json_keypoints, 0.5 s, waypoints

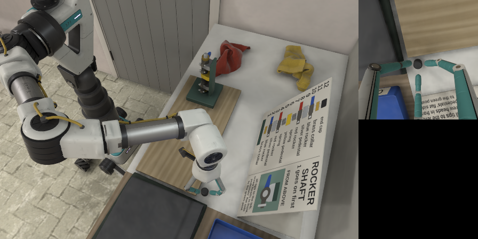R 705 -167 44, 0 0 -100, 55 84 0, 35, tips 0 -24 200, 21 12 200, -21 12 200. Camera 843 -463 937, -33 45 -83, 85 53 -5
{"arm": {"points": [704.9, -166.3, 164.3, 689.7, -189.9, 44.4, 720.1, -143.6, 44.2], "thumb": [0.0, -24.4, 199.7], "index": [20.7, 11.9, 199.6], "middle": [-20.9, 12.1, 199.7]}}

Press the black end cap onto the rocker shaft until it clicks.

{"arm": {"points": [704.8, -167.7, 146.1, 689.9, -191.5, 26.2, 720.5, -145.0, 26.1], "thumb": [0.0, -24.4, 199.9], "index": [20.9, 12.2, 199.6], "middle": [-21.2, 12.1, 199.8]}}
